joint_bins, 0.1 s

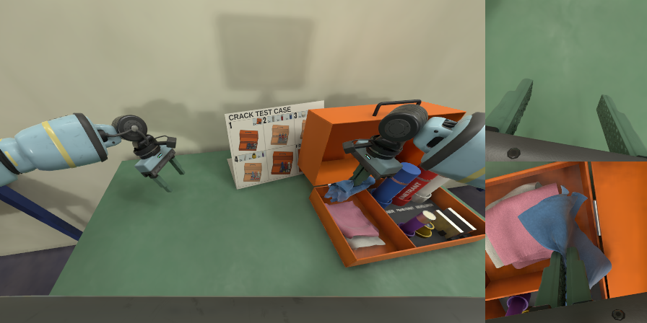R joints 98 62 -79 102 86 -92 -60, 476 -360 149, 2 0 -100, 99 17 2, 4. L joints 107 49 -99 90 -70 72 111, 506 234 115, -10 -35 -93, -97 26 1, 70. Torso joints 475. Base. Head 0 44. Camera 148 0 549, 72 0 -70, 0 -100 0

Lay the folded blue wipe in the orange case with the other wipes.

127 128 128 127 127 129 128 12 128 128 128 128 128 128 128 161 128 128 128 128 128 128
